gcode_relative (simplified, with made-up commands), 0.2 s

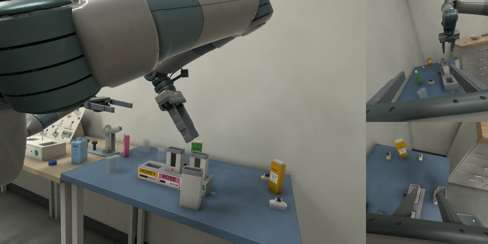R 541 -267 988, 2 -57 -82, -100 -1 -2, 57. L 702 148 1040, 3 -100 -8, -99 -2 -10, 128. Base. Camera -88 -473 1130, 92 35 -14, 37 -93 7

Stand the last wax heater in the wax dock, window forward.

T1 G91 G1 X-29.9 Y-7.2 Z-21.3 A4.3 B0.3 C1.8 S56.8
T2 G91 G1 X0.0 Y-0.3 Z0.0
